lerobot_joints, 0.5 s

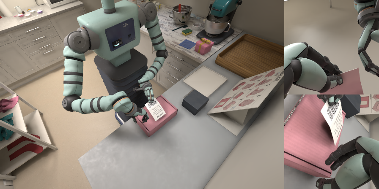R joints 29 43 -25 108 88 -99 3, 443 -206 1031, 8 -23 -97, 41 90 -18, 27, tips 13 20 104, 18 58 105, 3 59 105. L joints 21 14 -69 93 67 62 -72, 398 -86 1045, 81 -52 -27, -34 -4 -94, 0, tips 13 -34 104, 19 -41 105, 4 -44 105. Torso joints 402. Base. Camera 721 -366 1676, -50 35 -79, 65 76 -7
{"right_j1.pos": 29.3, "right_j2.pos": 42.9, "right_j3.pos": -24.9, "right_j4.pos": 108.3, "right_j5.pos": 88.0, "right_j6.pos": -98.6, "right_j7.pos": 2.9, "right_grip.pos": 33, "right_thumb_x.pos": 12.9, "right_thumb_y.pos": 19.5, "right_thumb_z.pos": 104.1, "right_index_x.pos": 17.7, "right_index_y.pos": 58.5, "right_index_z.pos": 105.1, "right_middle_x.pos": 3.3, "right_middle_y.pos": 58.8, "right_middle_z.pos": 105.2, "left_j1.pos": 20.5, "left_j2.pos": 14.1, "left_j3.pos": -69.0, "left_j4.pos": 93.1, "left_j5.pos": 67.4, "left_j6.pos": 62.0, "left_j7.pos": -71.9, "left_grip.pos": 0, "left_thumb_x.pos": 13.3, "left_thumb_y.pos": -34.0, "left_thumb_z.pos": 104.1, "left_index_x.pos": 19.3, "left_index_y.pos": -41.1, "left_index_z.pos": 105.2, "left_middle_x.pos": 3.5, "left_middle_y.pos": -43.8, "left_middle_z.pos": 104.9, "t1.pos": 401.6, "forward.pos": 0.0, "left.pos": 0.0, "turn_left.pos": 0.0}

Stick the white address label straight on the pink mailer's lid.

{"right_j1.pos": 29.3, "right_j2.pos": 43.0, "right_j3.pos": -24.9, "right_j4.pos": 108.4, "right_j5.pos": 88.1, "right_j6.pos": -98.6, "right_j7.pos": 2.9, "right_grip.pos": 32, "right_thumb_x.pos": 13.1, "right_thumb_y.pos": 19.4, "right_thumb_z.pos": 104.1, "right_index_x.pos": 17.7, "right_index_y.pos": 58.5, "right_index_z.pos": 105.1, "right_middle_x.pos": 3.4, "right_middle_y.pos": 58.4, "right_middle_z.pos": 105.0, "left_j1.pos": 21.6, "left_j2.pos": 9.7, "left_j3.pos": -72.4, "left_j4.pos": 80.6, "left_j5.pos": 57.8, "left_j6.pos": 68.2, "left_j7.pos": -64.4, "left_grip.pos": 0, "left_thumb_x.pos": 14.3, "left_thumb_y.pos": -45.0, "left_thumb_z.pos": 100.1, "left_index_x.pos": 16.3, "left_index_y.pos": -34.0, "left_index_z.pos": 102.2, "left_middle_x.pos": 3.6, "left_middle_y.pos": -40.8, "left_middle_z.pos": 103.9, "t1.pos": 401.8, "forward.pos": -0.1, "left.pos": 0.0, "turn_left.pos": 0.0}
